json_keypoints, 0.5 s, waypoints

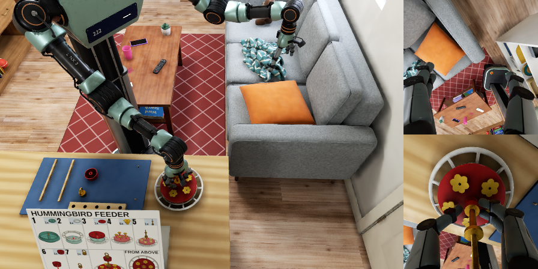R 594 -179 81, -4 0 -100, -38 -92 2, 29, tips 0 -23 145, 12 22 146, -12 22 146. L 598 486 276, 0 0 -100, 0 -100 0, 126, tips 0 75 145, 12 -74 147, -12 -74 147. Base. Camera 1045 -492 1111, -42 43 -80, 74 67 -3
{"right": {"points": [599.6, -178.5, 200.4, 603.7, -156.1, 80.1, 585.1, -201.1, 81.0], "thumb": [0.0, -23.5, 145.4], "index": [11.5, 22.2, 146.4], "middle": [-11.5, 22.4, 146.5]}, "left": {"points": [598.2, 485.5, 395.7, 598.4, 412.8, 275.5, 597.9, 558.9, 275.9], "thumb": [0.0, 75.1, 145.5], "index": [11.5, -74.1, 146.5], "middle": [-11.5, -74.1, 146.5]}, "base": [0.0, 0.0, 0.000]}

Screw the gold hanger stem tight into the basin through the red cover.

{"right": {"points": [598.5, -178.2, 201.3, 577.8, -158.7, 82.1, 608.7, -198.0, 80.8], "thumb": [0.0, -23.8, 145.4], "index": [11.5, 22.7, 146.4], "middle": [-11.5, 23.5, 146.5]}, "left": {"points": [598.1, 485.6, 395.8, 598.5, 412.9, 275.6, 597.8, 559.0, 276.0]}}
